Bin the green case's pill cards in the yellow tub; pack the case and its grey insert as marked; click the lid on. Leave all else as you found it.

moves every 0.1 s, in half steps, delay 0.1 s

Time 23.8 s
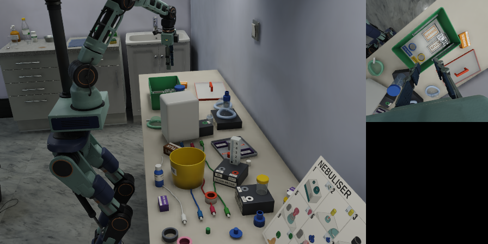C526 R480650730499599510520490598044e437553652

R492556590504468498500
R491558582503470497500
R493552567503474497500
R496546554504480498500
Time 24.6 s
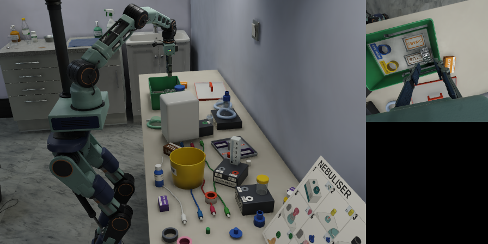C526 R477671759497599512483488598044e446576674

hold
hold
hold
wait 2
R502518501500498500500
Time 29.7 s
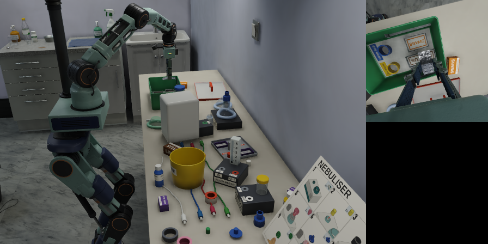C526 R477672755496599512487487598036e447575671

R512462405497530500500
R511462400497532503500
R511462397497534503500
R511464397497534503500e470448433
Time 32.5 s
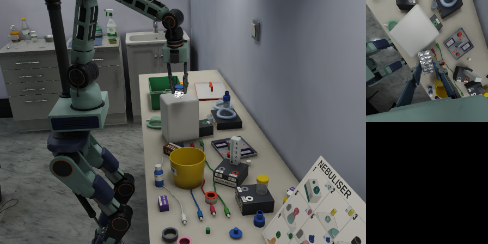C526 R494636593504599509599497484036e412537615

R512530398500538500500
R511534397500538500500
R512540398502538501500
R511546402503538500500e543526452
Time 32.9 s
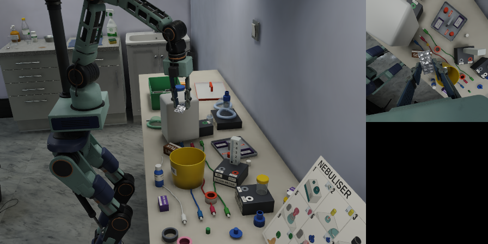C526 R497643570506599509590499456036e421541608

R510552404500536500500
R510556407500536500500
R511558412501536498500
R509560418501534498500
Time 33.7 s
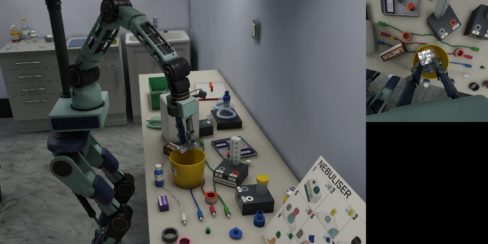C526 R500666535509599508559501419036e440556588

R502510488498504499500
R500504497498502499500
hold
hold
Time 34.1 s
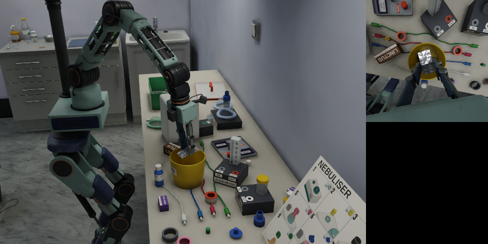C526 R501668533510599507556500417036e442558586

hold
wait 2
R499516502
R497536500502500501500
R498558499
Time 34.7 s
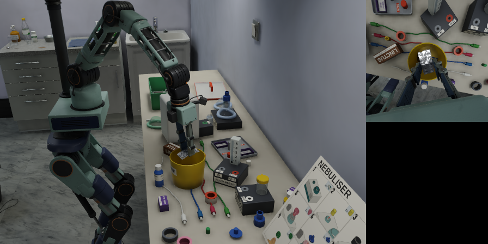C526 R501671533510599507556501417036e442559586

R500570500
R500568500
R500558500
R500550500
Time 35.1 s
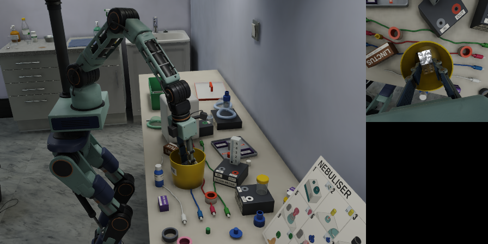C526 R500685533509599508556501417036e446564582

R500542500
R500528500
R500518500
hold
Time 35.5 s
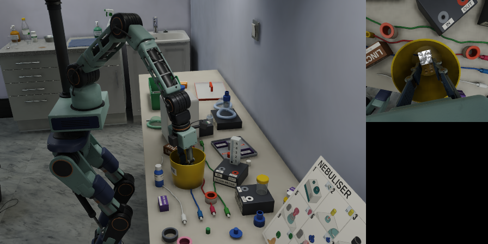C526 R500693533509599508556501417036e449568580

hold
R500500500
hold
R500500500500500500516
hold
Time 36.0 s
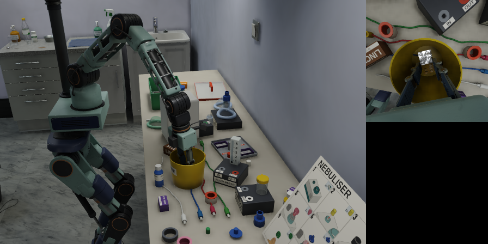C526 R500694533509599508556501417036e449569580

R500494503
R500480503
R500462500
R500440500
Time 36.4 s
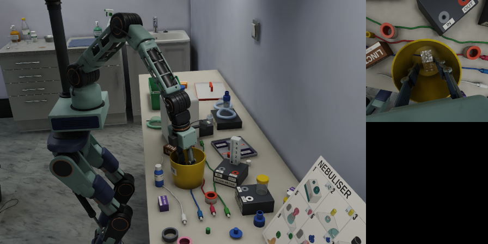C526 R500692533509599508556501417052e449568580

R500424500501500498500
R498418499504504495500
R501422496508510491514
R507428488511514483500
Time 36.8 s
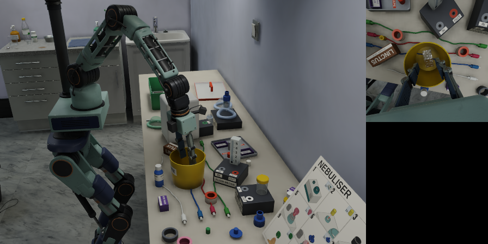C526 R500676533511599509555501416052e444561584

R515434476512518479500
R525446455513522475500e466498466
R533460442512522473500
R538478433512522473500
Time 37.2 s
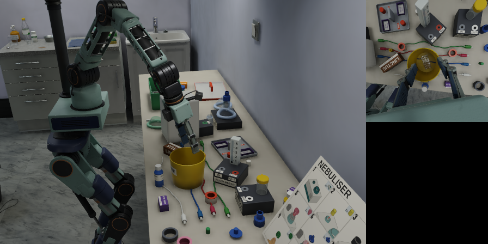C526 R504662528528595514543501410066e436557581

R541496433510522472500
R537516437508522472500
R532534446506522471500
R528550458506522471500
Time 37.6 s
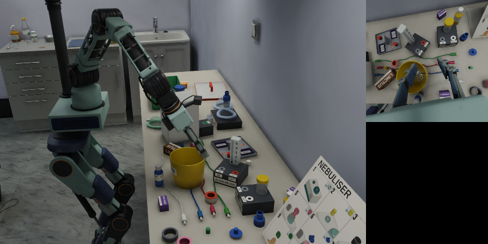C526 R512660513548586515528501404066e434564570

R521560463505522473500
R516558472502518476500
R511552481500514482500
R505540488500512487500
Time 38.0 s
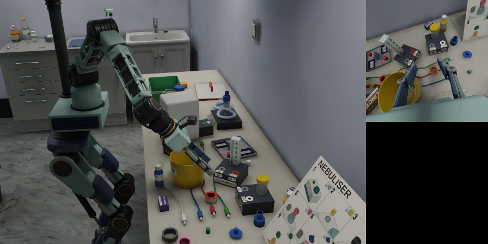C526 R517671505566574510513501401066e430571560

R502528494499508492500
R501514496500504494500
R500506500
hold
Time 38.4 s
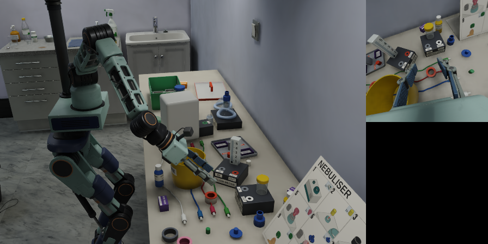C526 R518678503572569505507500400066e428574556

hold
hold
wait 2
R501520498
R503542497
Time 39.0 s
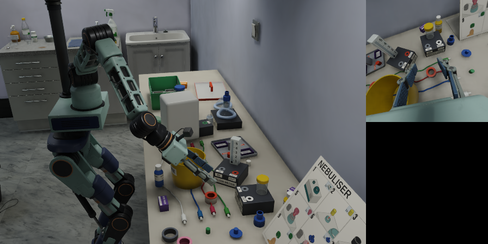C526 R518678503572569505507500400066e428574556

R503558497
R501558498
R501552498
R500544497
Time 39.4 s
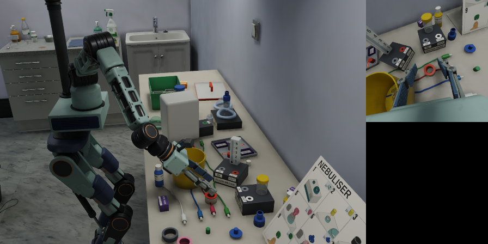C526 R519689503572569506507500400066e429581551

R498530499
R500520500
hold
hold
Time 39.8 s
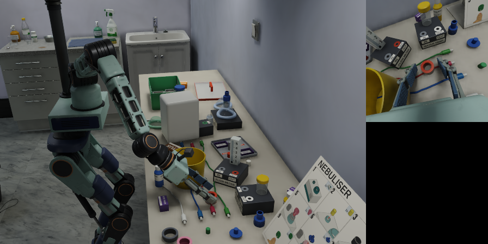C526 R519696503572569505507500400066e430586549

hold
R499500502500500500471
hold
R500500500
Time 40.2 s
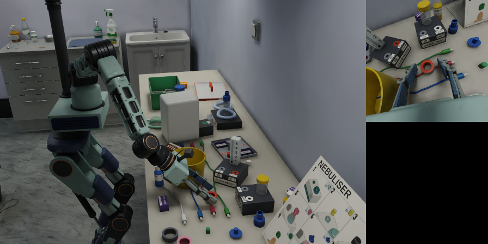C526 R519696503572569505507500400066e430586549

hold
hold
hold
R500496500
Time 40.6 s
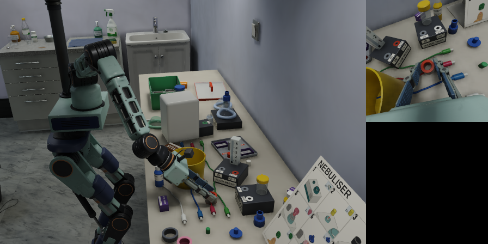C526 R519696503572569505507500400041e430586549

R500486500500500500494
R500472500
R500462500
R502462501
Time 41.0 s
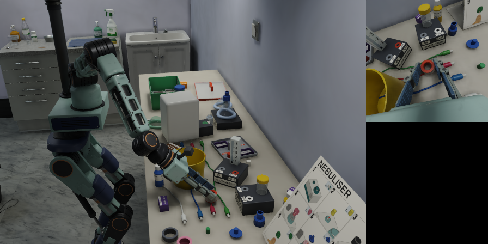C526 R519693503572569505507500400041e429584550

R500468500
R500480500
hold
R500500500
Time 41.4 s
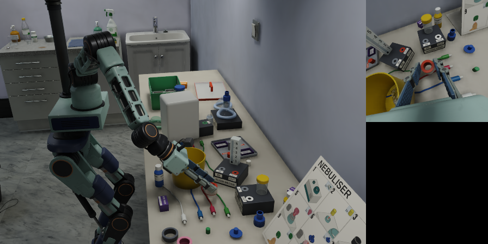C526 R519686503572569505507500400041e429580552

hold
hold
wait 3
R500480500500496500500
R502458504500492500500
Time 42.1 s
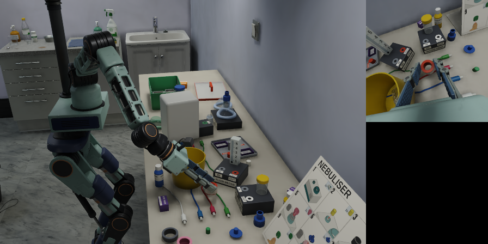C526 R519686503572569506507500400041e429580552

R505432512500486500500
R509416523500480500500
R513408537499476502500
R519412555500474503500
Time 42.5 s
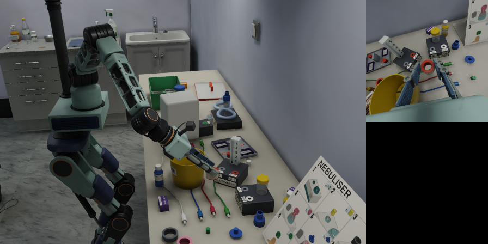C526 R520670506571569514519500402041e429574556

R526424569502474501500
R531434578501474498500
R533448588501476498500
R534458594500476500500
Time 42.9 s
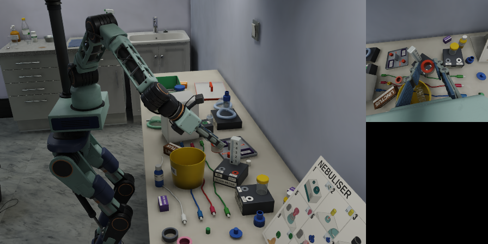C526 R526654522567569527538500407041e430567564

R538466597500476500500
R538474597500478500500
R539482600502480501500
R537490602502478501500
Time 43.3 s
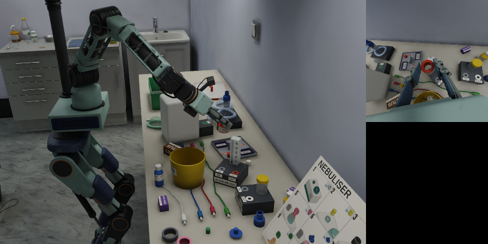C526 R534647543561570538553500415041e433562571

R539500600500478500500
R539508600501478498500
R537520599501476498500
R535532595500474500500e533522507
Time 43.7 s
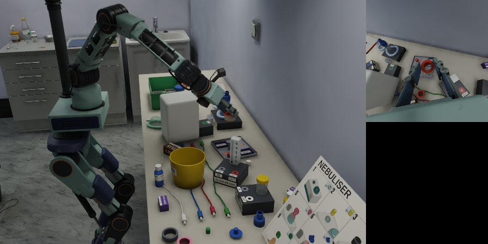C526 R542648566554569548566500425041e438561577

R535546589500476500500e539530504
R531556584500476500500e544538503
R530566580500476500500
R528574576500476500500
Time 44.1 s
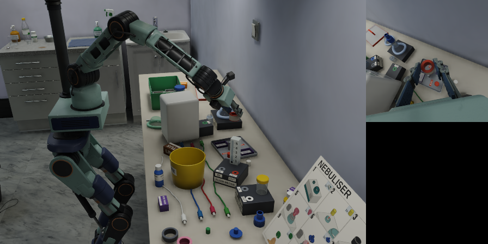C526 R549659585543570557580500439041e447568578

R524578565498478499500
R520578554498480499500
R515572544500484500500
R513560534501488498500
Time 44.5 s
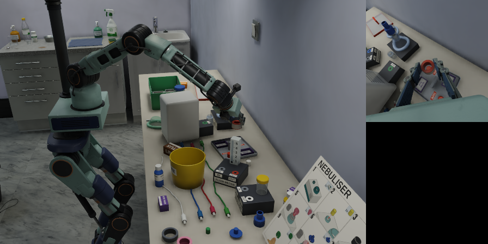C526 R554676599533570563589500454041e458581579

R508542522501492498500
R504528514500494500500
R502514507
R502504501
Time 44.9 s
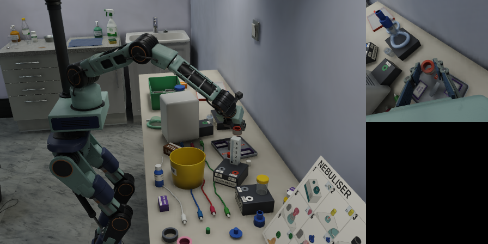C526 R556684603529570566591500459041e464590580

hold
hold
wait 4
R499510502497502500500
R497520503496502499500
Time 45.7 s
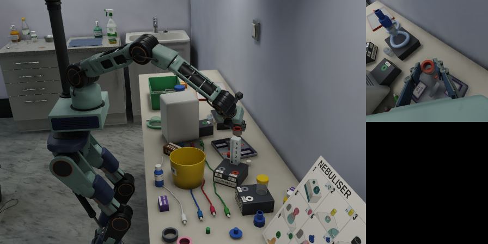C526 R556684603529570565591500459041e464590580

R497526503496502499500
R500528500
R500526500
R500522500
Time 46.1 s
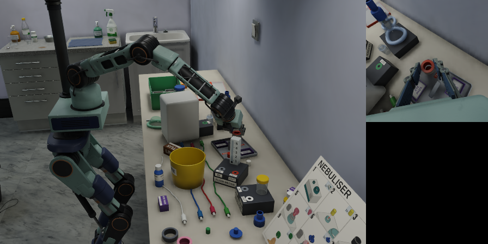C526 R556690604530571563591499458041e464591580

R500518500
R500518500
R500516500
R500510500
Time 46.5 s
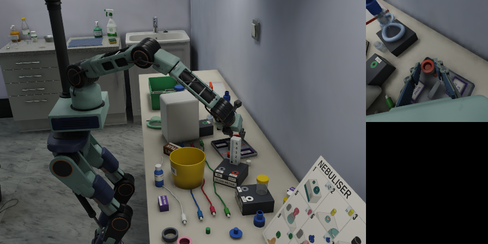C526 R556695604530571563591499458041e465594579

hold
hold
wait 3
R500502500500500500512
R500498500
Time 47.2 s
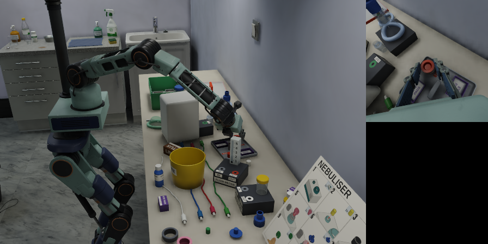C526 R556695604531571563591499458041e465594579

R500482500
R496464499497498500500
R484458494497492500500
R471464488496484502517
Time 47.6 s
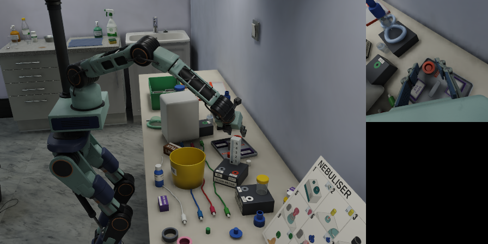C526 R555690603530572563591498459053e465592580

R457474482495476503500
R446482481495468503500
R438488477493466502500
R437492476492466504500
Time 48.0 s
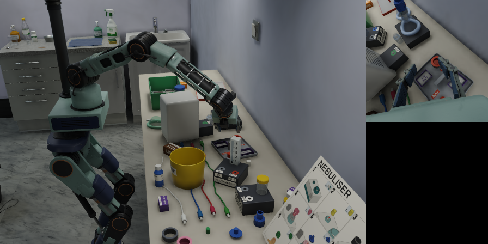C526 R545685600516575565597498478070e463588580

R437494476492464504500
R437494476490464502500
R437496476492464501500
R436498477492464501500
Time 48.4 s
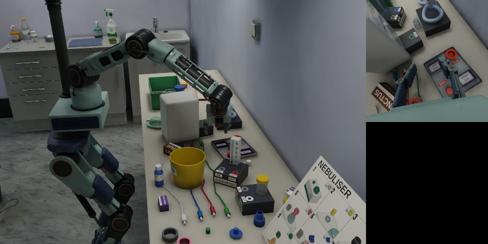C526 R531683594499579561600499504070e461585579

R437500476492464501500
R437500476492464501500
R437500476492464501500
R437500476493464499500
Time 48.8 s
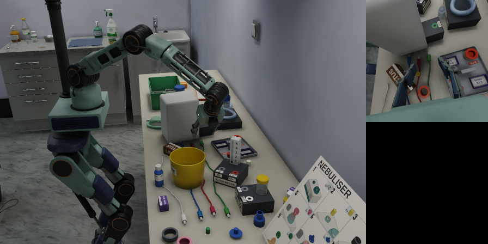C526 R517683589483583554595499531070e459581580

R437500476491464498500
R435500474491466498500
R437500476493466496500e477470502
R442500475494468498500e479474500
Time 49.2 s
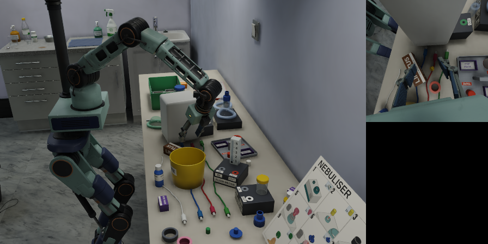C526 R503683584473586543584499555070e455575582

R451500480494472498500e483476504
R460500485494476498500
R472500490496484499500
R481500492497490500500
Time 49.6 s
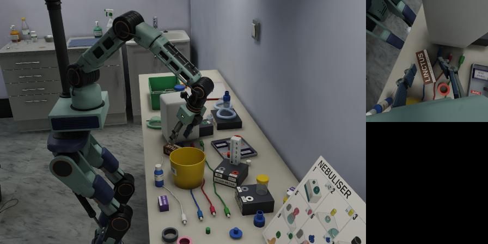C526 R493683579467588534571500570070e451569582

hold
R498500499500498500500
hold
hold
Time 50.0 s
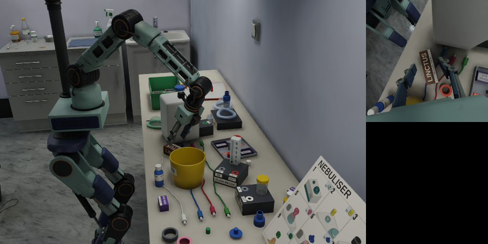C526 R491683579466589532569500573070e450568583

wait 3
R500518497502500501500
R501534496
R502542494500500503500
R501538498
